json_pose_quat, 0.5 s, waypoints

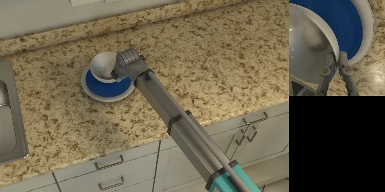R 278 -895 108, 12 -33 -94, -32 88 -35, 4. Camera 521 0 1334, -21 -52 -82, -94 33 3
{"arm": {"position": [0.278, -0.895, 0.108], "rotation": [0.031, -0.170, 0.970, -0.174], "gripper": 0.004}}

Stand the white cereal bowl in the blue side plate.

{"arm": {"position": [0.278, -0.895, 0.073], "rotation": [0.031, -0.170, 0.969, -0.176], "gripper": 0.000}}
